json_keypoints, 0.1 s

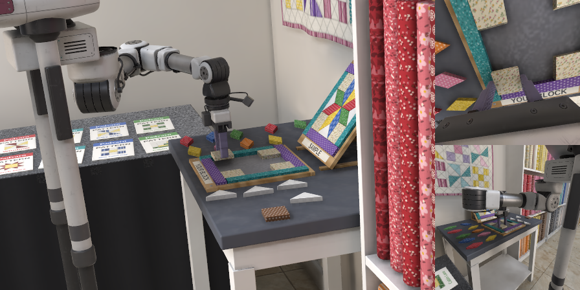R 554 -34 43, 0 0 -100, -18 -98 0, 54. Base. Camera -121 -1822 619, 33 90 -28, 92 -37 -9
{"arm": {"points": [554.1, -34.8, 163.4, 561.0, 1.9, 43.6, 547.5, -70.5, 43.3]}, "base": [0.0, 0.0, 0.000]}

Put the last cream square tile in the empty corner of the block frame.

{"arm": {"points": [554.1, -34.8, 156.4, 560.7, 0.0, 36.6, 547.9, -68.6, 36.3]}, "base": [-0.1, -0.2, 0.000]}
